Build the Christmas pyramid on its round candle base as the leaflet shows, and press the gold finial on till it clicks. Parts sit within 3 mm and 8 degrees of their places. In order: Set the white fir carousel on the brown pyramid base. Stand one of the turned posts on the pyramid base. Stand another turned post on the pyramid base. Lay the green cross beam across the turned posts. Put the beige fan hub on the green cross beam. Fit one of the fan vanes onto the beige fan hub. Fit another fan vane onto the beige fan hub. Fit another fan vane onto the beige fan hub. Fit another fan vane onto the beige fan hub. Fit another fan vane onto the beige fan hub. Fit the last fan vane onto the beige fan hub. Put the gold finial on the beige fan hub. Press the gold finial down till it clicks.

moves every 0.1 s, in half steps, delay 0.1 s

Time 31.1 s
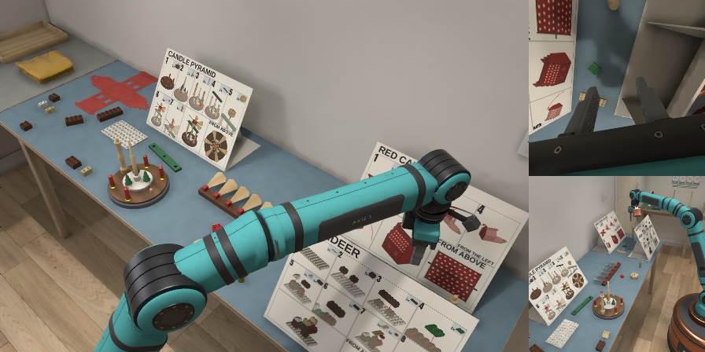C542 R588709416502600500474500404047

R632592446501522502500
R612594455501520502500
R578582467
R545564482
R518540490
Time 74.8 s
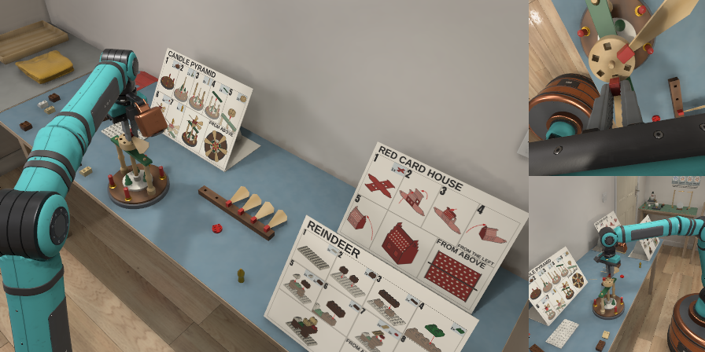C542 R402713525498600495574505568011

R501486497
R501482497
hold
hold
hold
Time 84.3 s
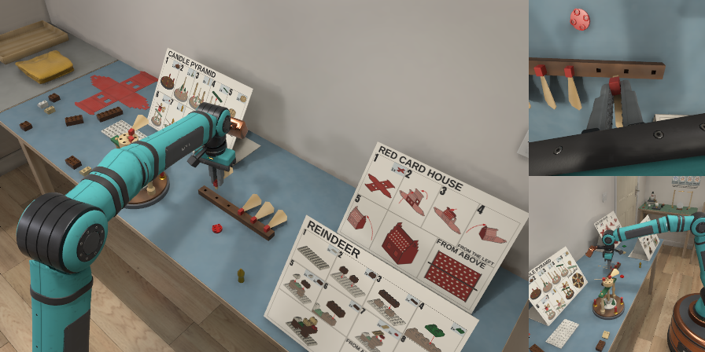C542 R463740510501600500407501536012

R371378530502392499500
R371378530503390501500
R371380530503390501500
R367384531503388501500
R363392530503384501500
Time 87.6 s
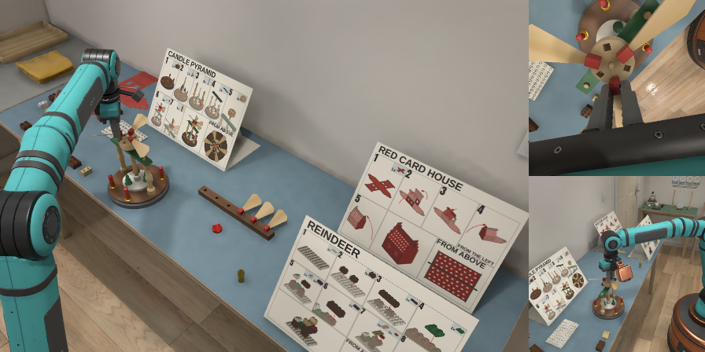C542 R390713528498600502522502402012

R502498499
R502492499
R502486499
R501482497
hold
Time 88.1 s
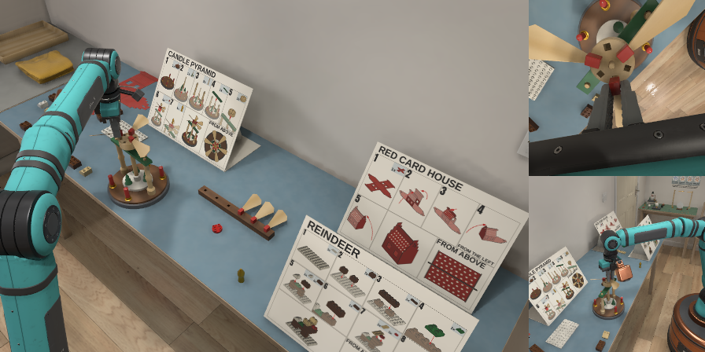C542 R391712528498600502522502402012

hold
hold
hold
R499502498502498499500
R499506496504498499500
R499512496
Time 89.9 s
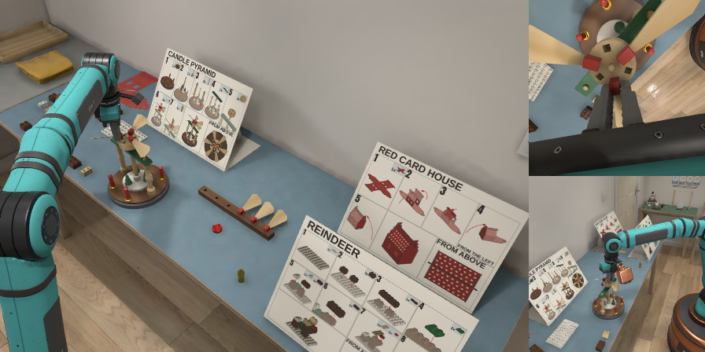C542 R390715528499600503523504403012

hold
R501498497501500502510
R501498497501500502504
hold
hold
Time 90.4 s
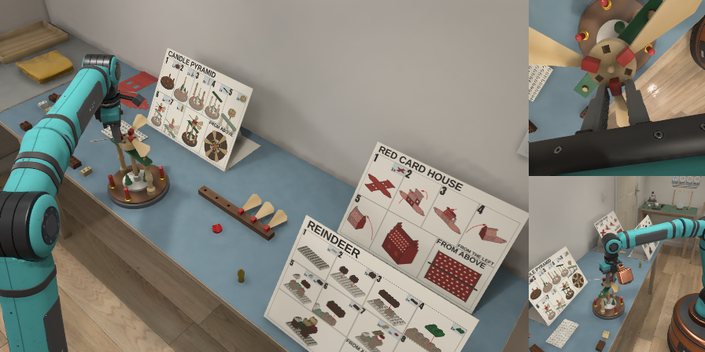C542 R390716528498600503523504403022

R499494498
R499482498
R503464497502504499500
R522436491500516500500
R547418483499534498500
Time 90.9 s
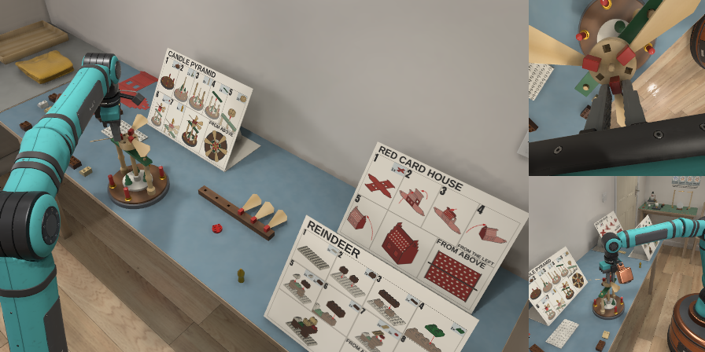C542 R390714528498600504522504403016

R589428470499566498500
R628452460499596498514
R656480449498616501500
R668502448498626501500
R665530446498626501500
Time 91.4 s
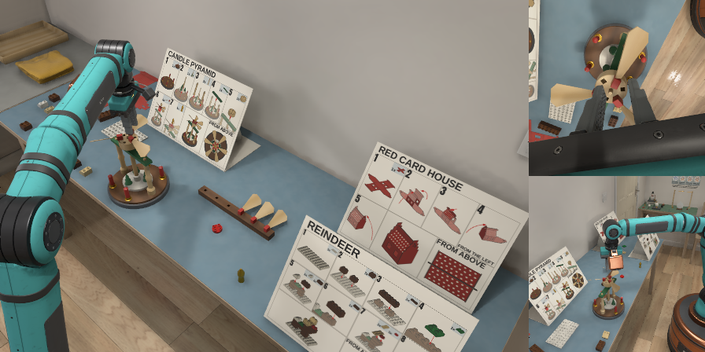C542 R407703523500600503478503402030

R662554447498622501500
R654576450500616500500
R650590451500612500500
R644598453500610500500
R643604453498608501500
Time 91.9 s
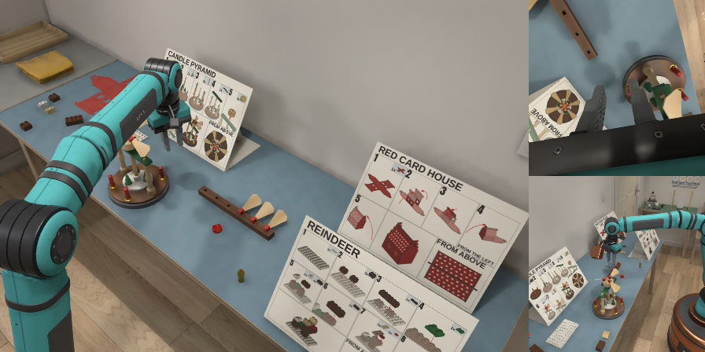C542 R437713513501600502414501449030

R643606453498608501500
R643606453498608501500
R641606456500608500500
R637604457500604500500
R622606460500592500500
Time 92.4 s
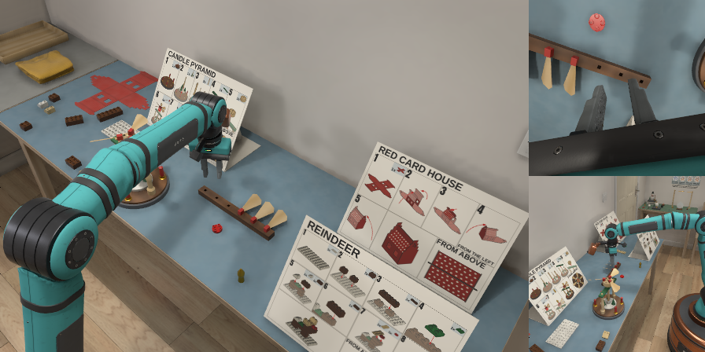C542 R465734504500600500402500519030

R602604466500576500500
R568590477499552498500
R539568486499530498500
R515544495
hold
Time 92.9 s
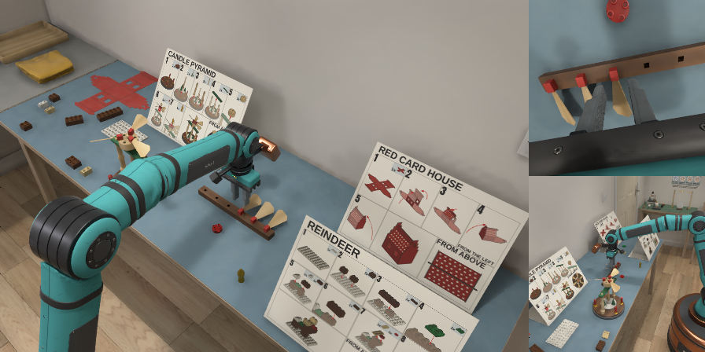C542 R483752498499600500422499563030

hold
R499500498
hold
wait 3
R496498499
hold
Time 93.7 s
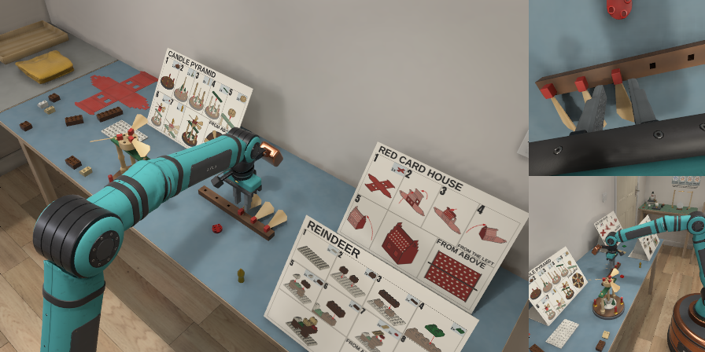C542 R484755498500600500424500565030

hold
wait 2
R497510499
R497524499
R498536501
R500540500
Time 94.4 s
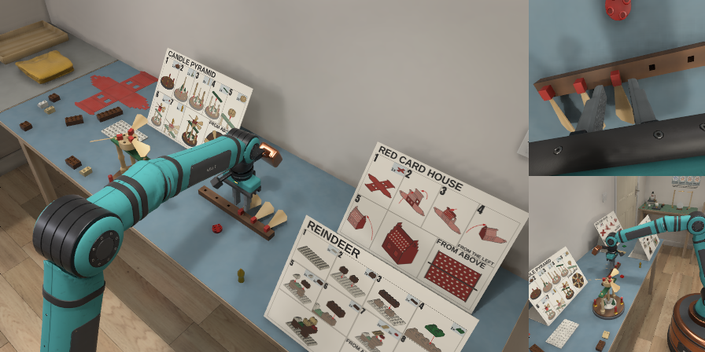C542 R484757498500600500424500565030

R500528500
R499516498502500499470
hold
hold
hold
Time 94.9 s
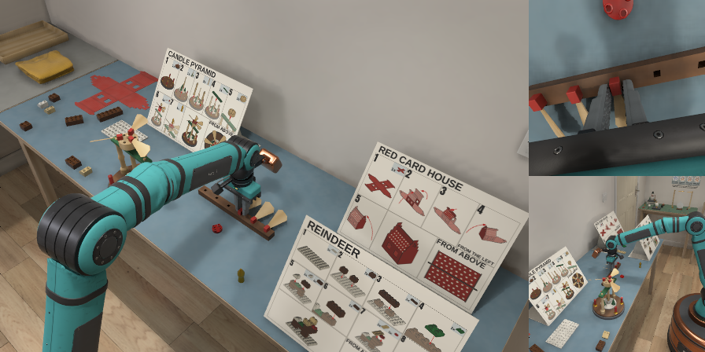C542 R484762498500600500424500564012

R497496499
R497484499
R496464499
R483430505500504500500
R462398514500508500500
R427382529500516500500
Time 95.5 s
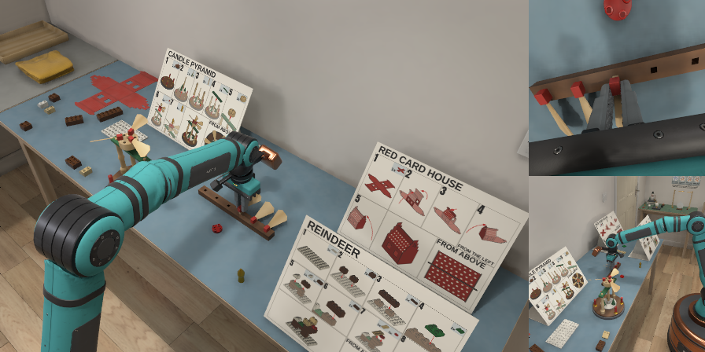C542 R483757499500600500424500565012

R397382539499524498500
R374390548497528499500
R363394551498530501500
R359396552498532501500
R358398555500532500500
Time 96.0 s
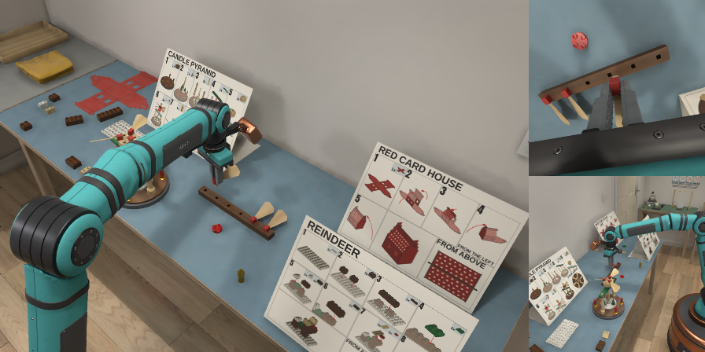C542 R462735507501600500436501577011

R356400555500532500500
R356400555498532501500
R355402554498532501500
R353404554498534501500
R350412555498534501500
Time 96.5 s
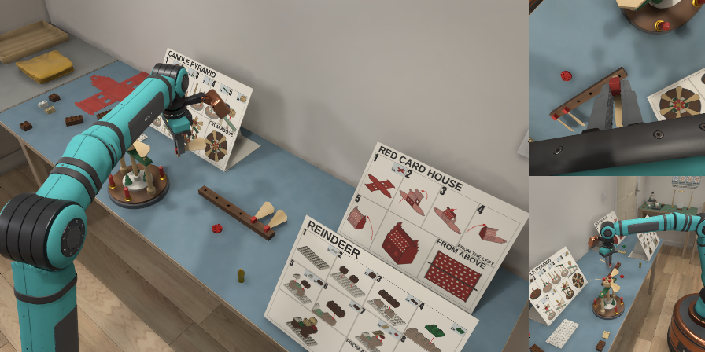C542 R435716519501600498454502589011

R350424555498534501500
R357456553498532501500
R373488548498528501500
R410518534498520501500
R447532519501512502500
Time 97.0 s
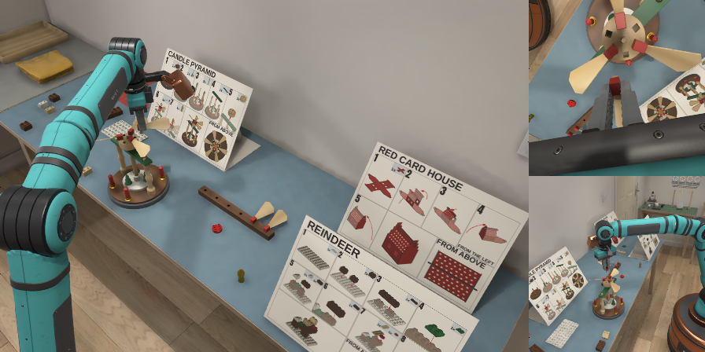C542 R408706530502600497474503597011

R479528507501506502500
hold
hold
hold
hold
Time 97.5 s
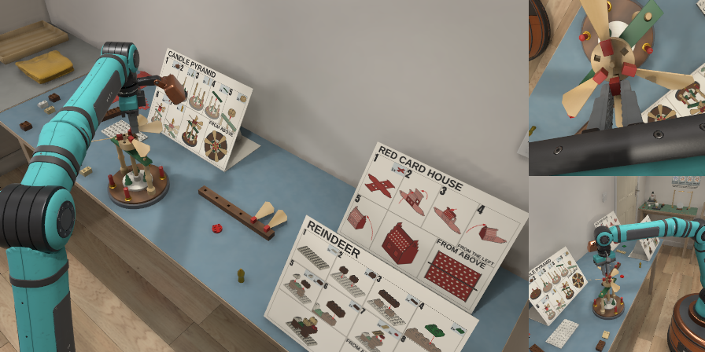C542 R403711531501600497478503597011

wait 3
R503496497
hold
hold
R503502497502498499500
R503506497504496499500
R503510497
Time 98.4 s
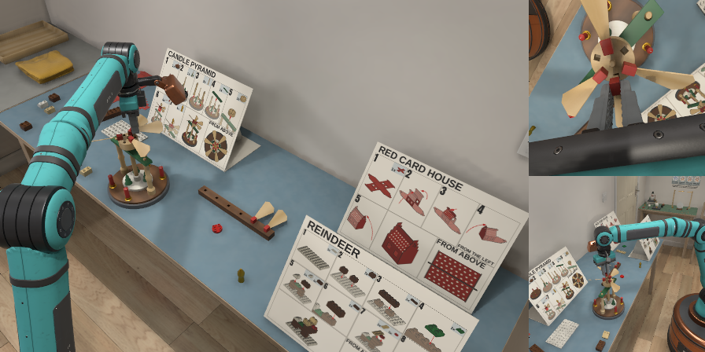C542 R404711531501600497477503597011

R503512497
hold
R501506497
hold
hold
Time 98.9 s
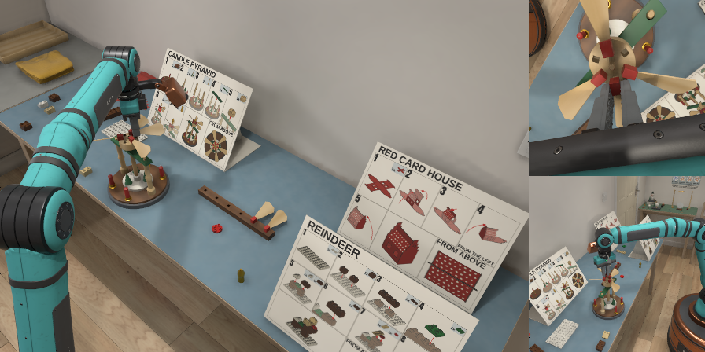C542 R404713531501600498476502597011

hold
R501496497
hold
R501500497
R501506497
R501510497
R501512497
R501508497
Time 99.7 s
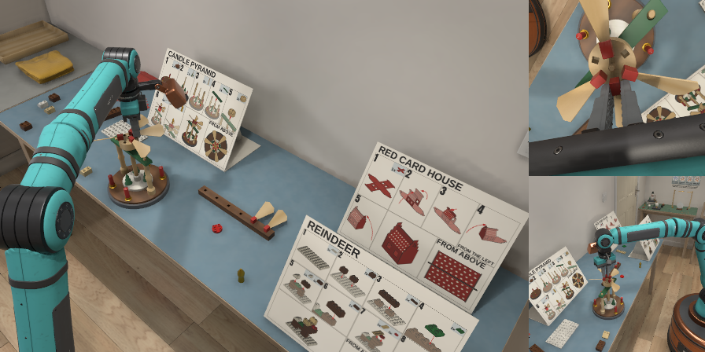C542 R404714531501600498476502597011

hold
hold
R501498497500500500510
R501498497500498500504
hold
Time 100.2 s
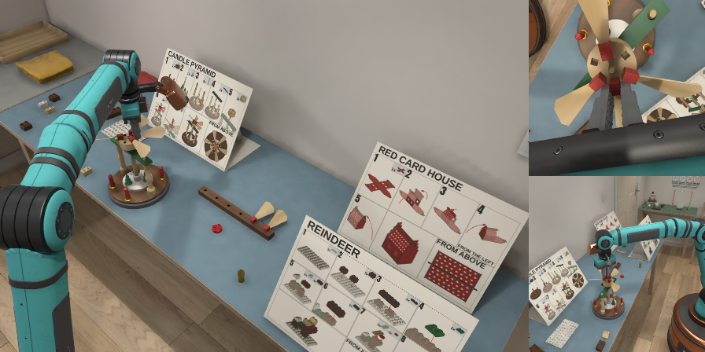C542 R404716531501600498476502597017

hold
hold
hold
hold
hold
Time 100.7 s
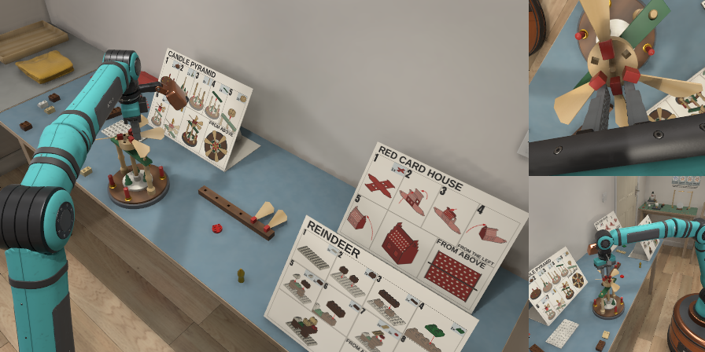C542 R404716531501600498475502597015

R499494498
R499482498
R503466497
R522442489500496500500
R547426477500492500500
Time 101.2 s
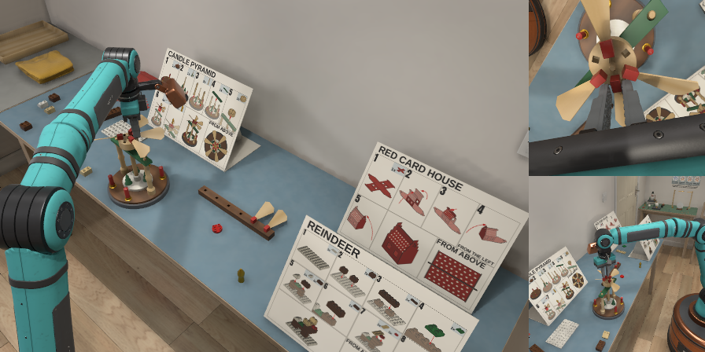C542 R405712531502600498475502597015

R586442459500484500500
R619472444503478501514
R641514435503474501500
R648542431503472501500
R646562431500472500500
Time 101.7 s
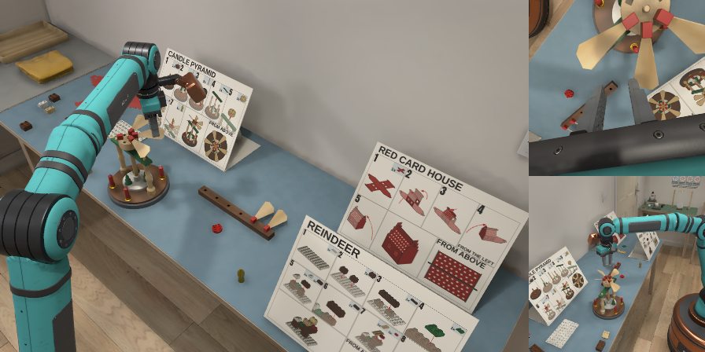C542 R423707523501600499464501593029

R644574432500472500500
R643580434500472500500
R641582435502472499500
R641582435502472499500
R640582433502472499500
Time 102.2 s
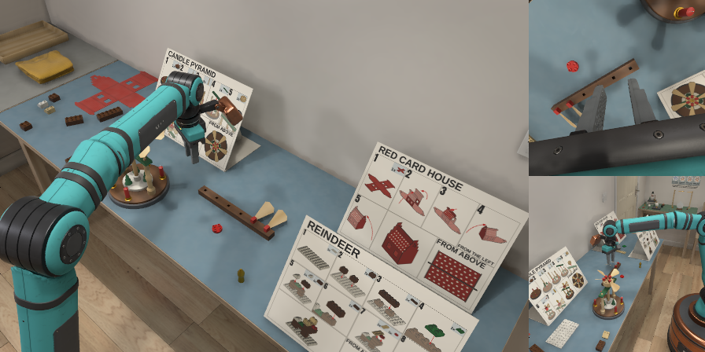C542 R450722510500600499447501585029

R640582433500472500500
R641582435500472500500
R641582435499472498500
R637582436501474497500
R622586441501476497500
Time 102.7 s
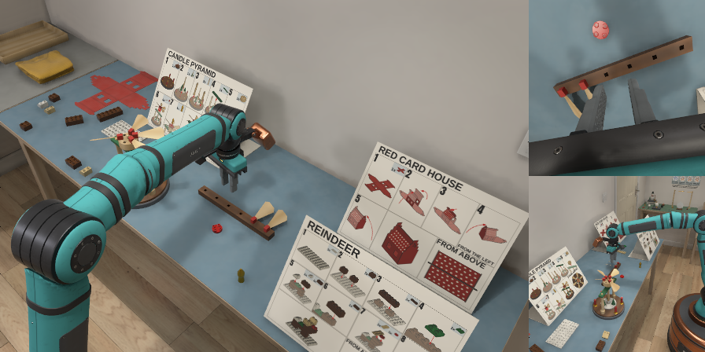C542 R477738498500600500432500573029

R602588451500480500500
R570578468500486500500
R540562481
R516536491
hold
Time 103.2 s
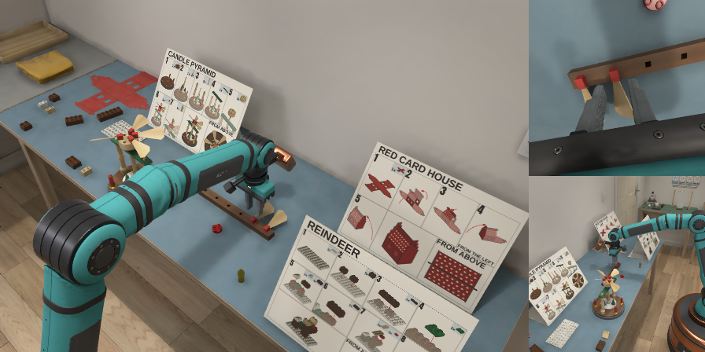C542 R494754490499600500424499565029

hold
R499500498
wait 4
R496498501
hold
hold
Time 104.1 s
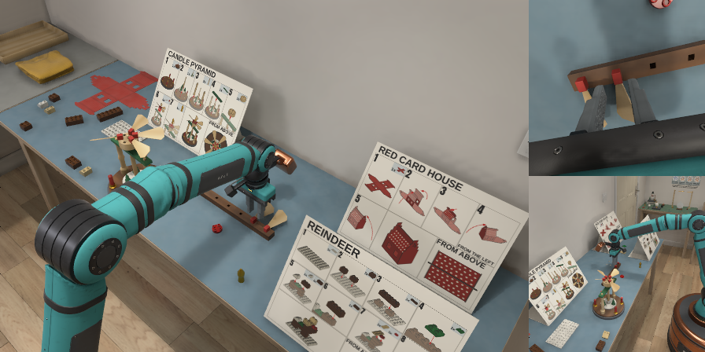C542 R494755490500600500424500565029

hold
R497496499
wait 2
R497510499
R497524499
R497538499
R497540499
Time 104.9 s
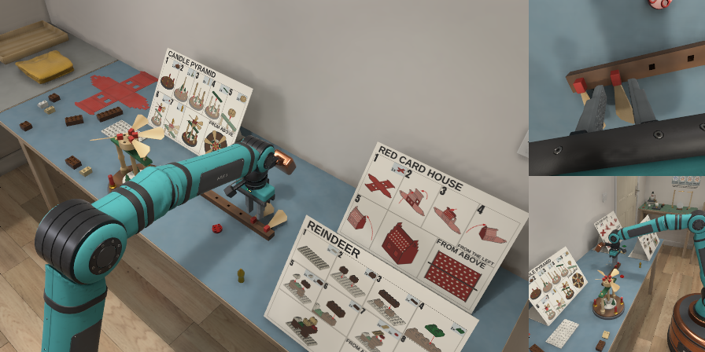C542 R494757490500600500424500565029

R497530499
R497514499500500500470
hold
hold
hold
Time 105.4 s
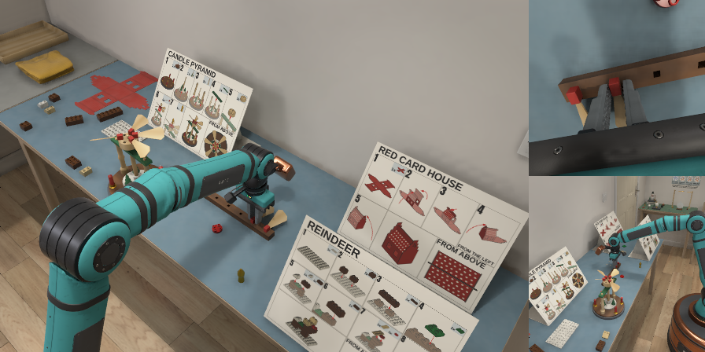C542 R493762490500600500424500565012

R500496500
R500484500
R496464501502498499500
R485430505502494499500
R466400513501486497500
R431386528500474500500
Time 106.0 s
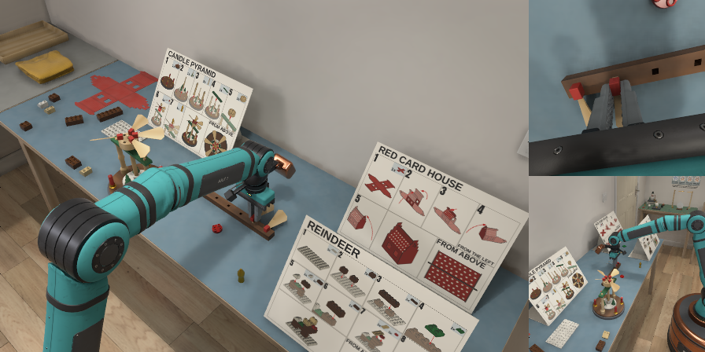C542 R493759490500600500423500564012

R401386539499460498500
R378392551499450498500
R366396554499446498500
R362400556500444500500
R360400556500444500500
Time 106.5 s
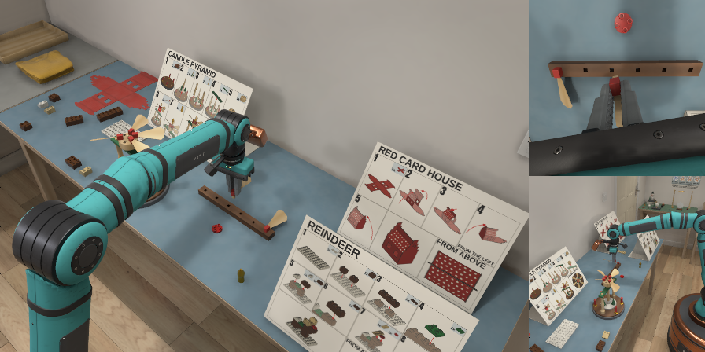C542 R476738498502600500410501543011

R360400556500442500500
R360400556500442500500
R361402558500442500500
R359404559500444500500
R357406559500442500500
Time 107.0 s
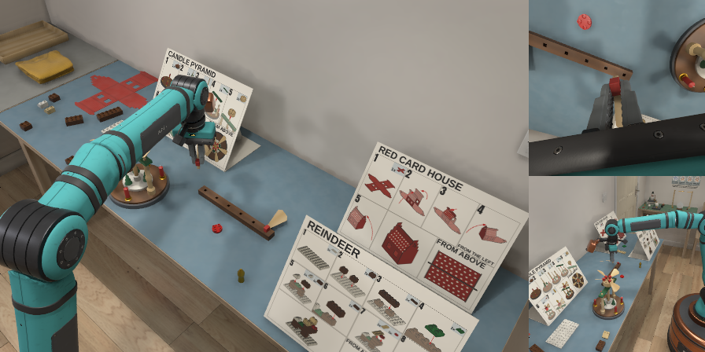C542 R450719509503600500400502506011

R355412558500442500500
R350428562501438502500
R344446563503436501500
R339470567503434501500
R339492567502434499500
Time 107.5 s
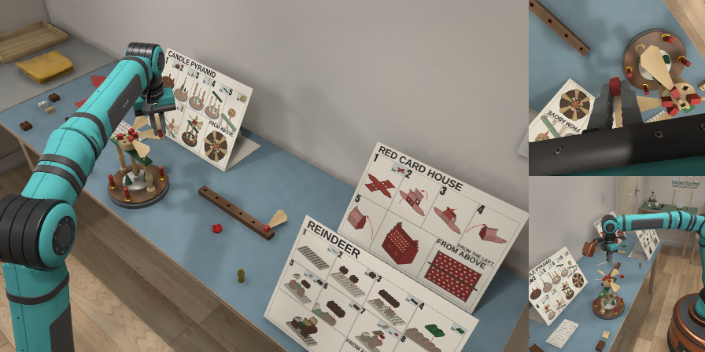C542 R422703522503600502406503466011

R351516561500440500500
R374536552500448500500
R413548536501464502500
R450548520501478502500
R479534507
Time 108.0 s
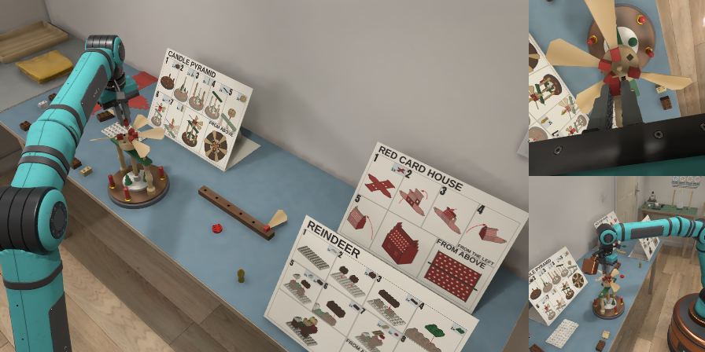C542 R395706534503600503425504434011

R492518502
hold
hold
hold
hold
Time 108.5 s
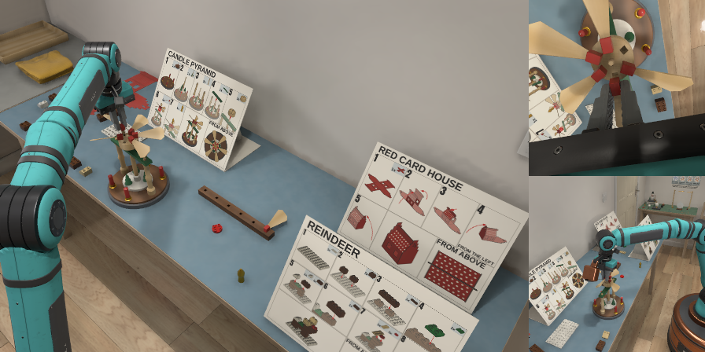C542 R392711535502600503428503430011

hold
hold
R503496495
R505496494
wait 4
R501498497501502504500
R502500499500502506500
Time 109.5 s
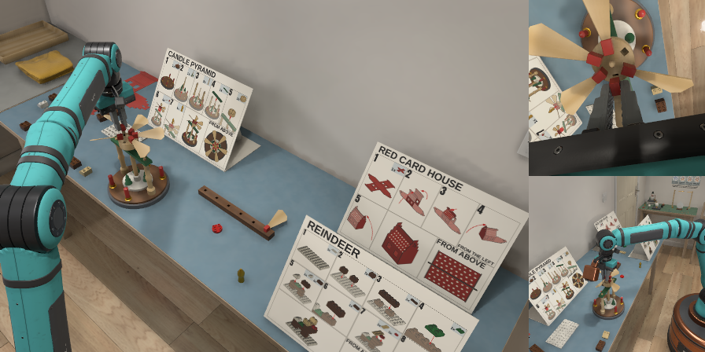C542 R392711535502600503428503430011

R504504499498504507500
R502508499498502507500
R501510497
R501510497
R501506497
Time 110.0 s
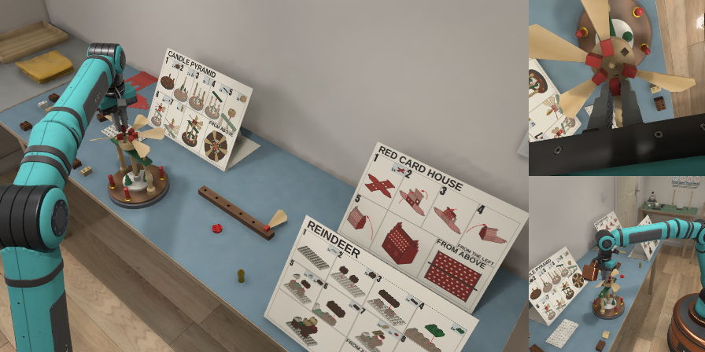C542 R393712535498600502427500432011

hold
R501500497
hold
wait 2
R501502497
R501506497
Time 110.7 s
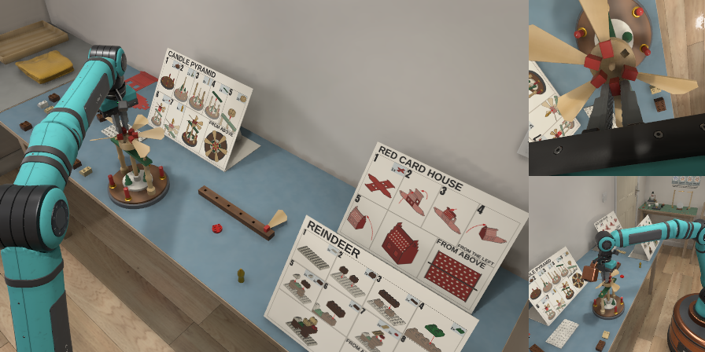C542 R393713535498600502427500432011

R501510497
R501512497
hold
hold
hold
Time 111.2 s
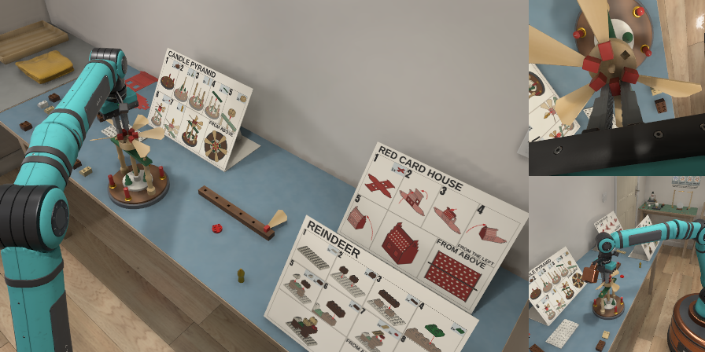C542 R393716535498600502427500432011

R501498497500500500510
R501498497500500500504
hold
hold
R501494497
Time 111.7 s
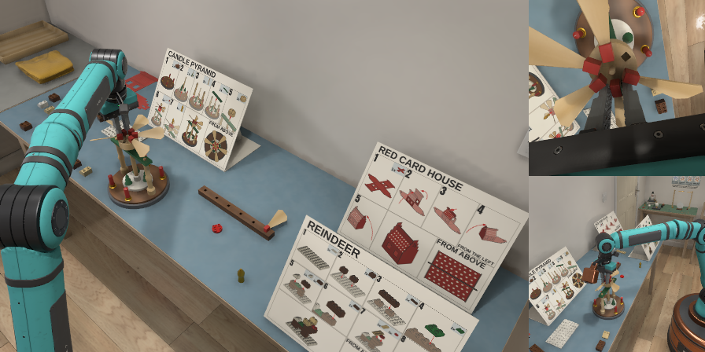C542 R393716535498600502427500432015

R501480497
R505462496500502500500
R527438485500510500500
R556424472500520500514
R598438453500536500500
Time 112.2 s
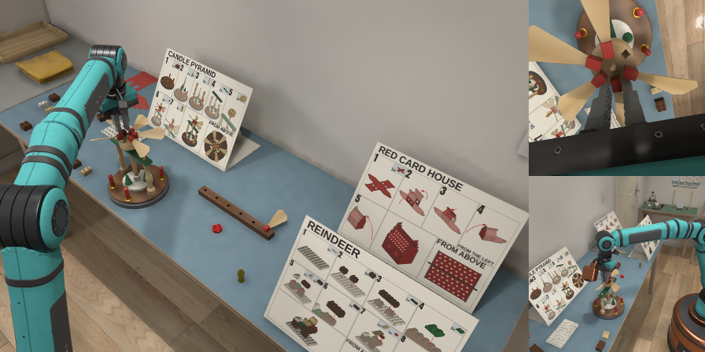C542 R393712535498600502426500432015

R631466436500548500500
R653498427499558498500
R662518422499560498500
R664536422497562499500
R662548422497560499500
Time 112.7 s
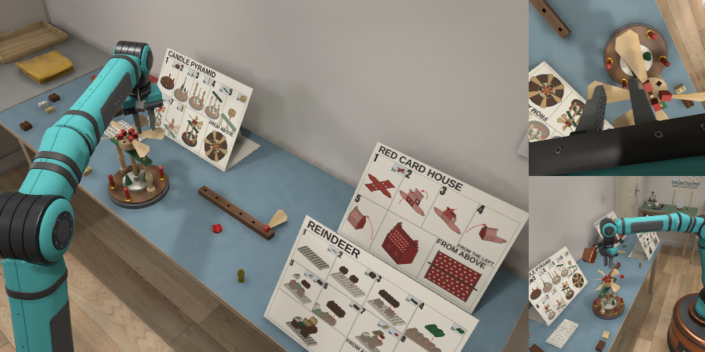C542 R417706524498600502409500458029

R658562423497560499500
R656570424499558498500
R655576425499556498500
R653580427499556498500
R653580427499556498500
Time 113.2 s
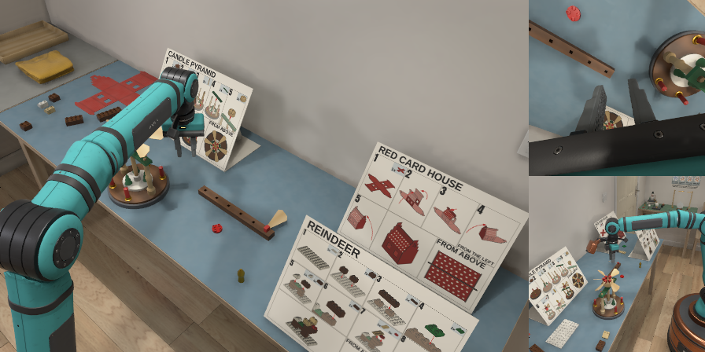C542 R450719508499600502400499500029

R653580427499556498500
R653580427497556499500
R653582427497556499500
R651582428497556499500
R649582428499556498500
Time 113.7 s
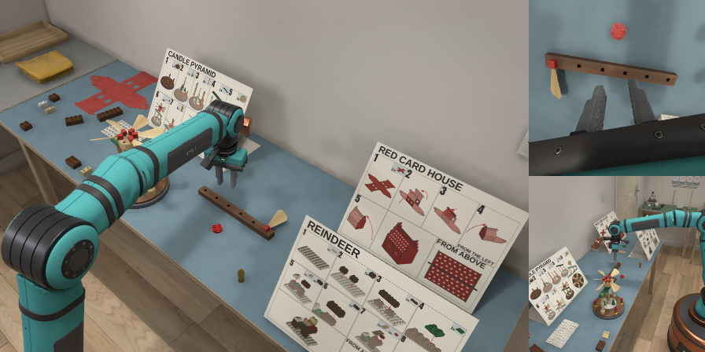C542 R476733495499600501406499533029

R637584434499552498500
R618588442499544498500
R582580460499530498500
R547566477499518498500
R520542490
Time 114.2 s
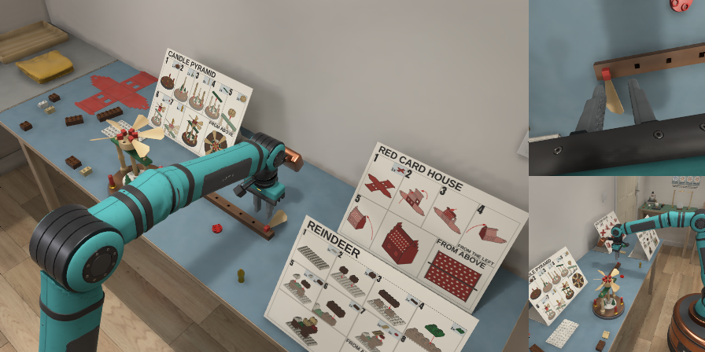C542 R501750483499600501422499562029

hold
hold
hold
R497500499
hold
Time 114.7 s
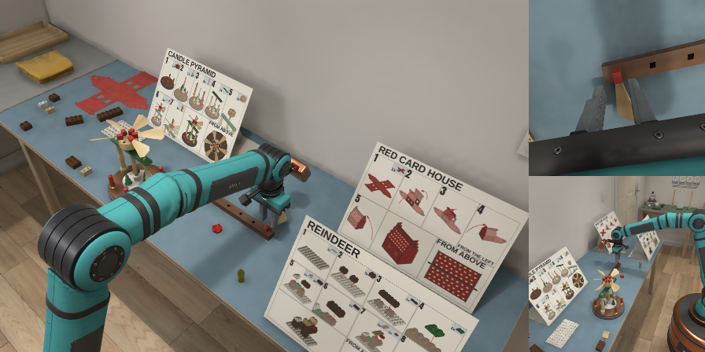C542 R504755481500600501424500565029

R497500499
R496512501
R496524501
R496536501
R496540499
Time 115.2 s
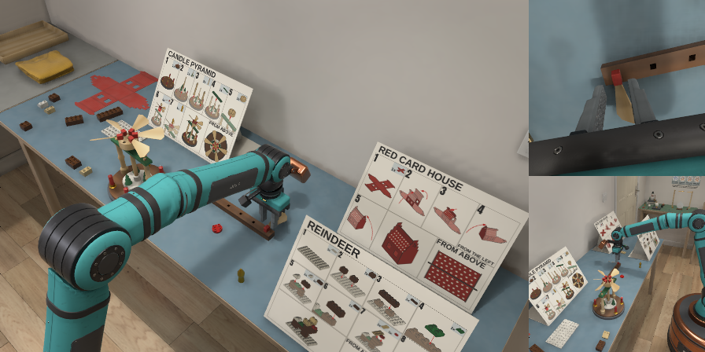C542 R504758482500600501424500565029

R497530499
R497516499500500500470
hold
hold
hold
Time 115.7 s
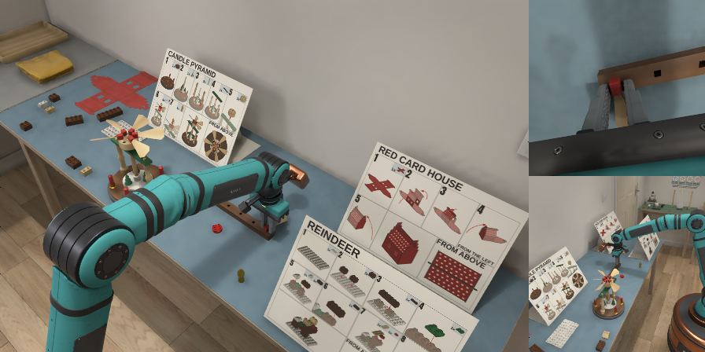C542 R504762482500600500424500565012

R497496499
R497484499
R496464501500498500500
R485428505500486500500
R466394513499468498500
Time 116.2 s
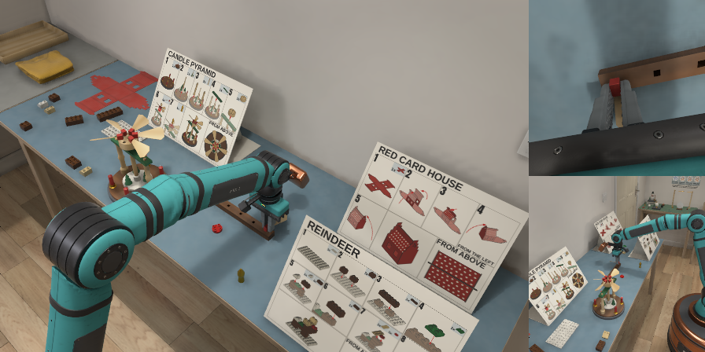C542 R504760482500600500423500564011

R431382526499438498500
R400382535499408498500
R376388545499386498500
R364392549500374500500
R359394550502370499500
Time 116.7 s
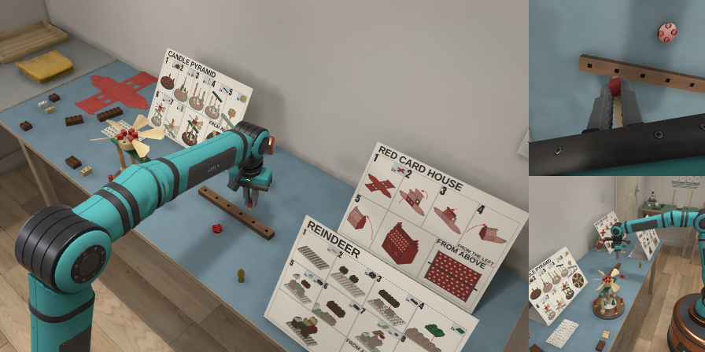C542 R488739488502600500402502519011

R359396550502368499500
R357396551502368499500
R357396551502368499500
R357398551502368499500
R357400551503368501500
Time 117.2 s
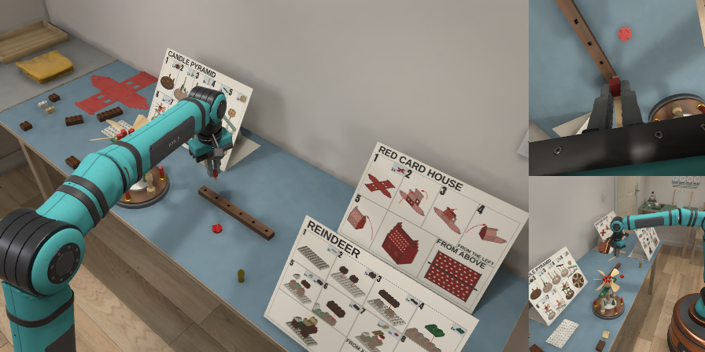C542 R462720498502600502423503437011

R357408551501368502500
R357422551501368502500
R357438551501368502500
R357454551501368502500
R356468549501368502500
